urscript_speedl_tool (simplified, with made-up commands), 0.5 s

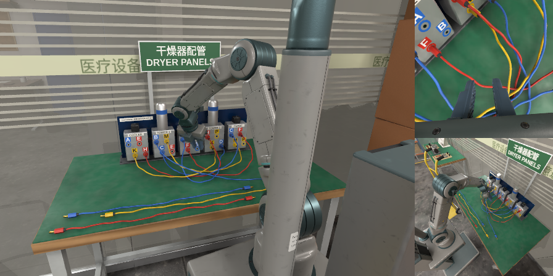R -38 416 992, 22 86 45, 89 1 -45, 24. Camera 535, 0 36 93, 100 -1 0

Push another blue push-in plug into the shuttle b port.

speedl(in_tool([0.051, 0.284, 0.085, -0.51, 0.00, 0.89]), a=5)
rq_move(200)
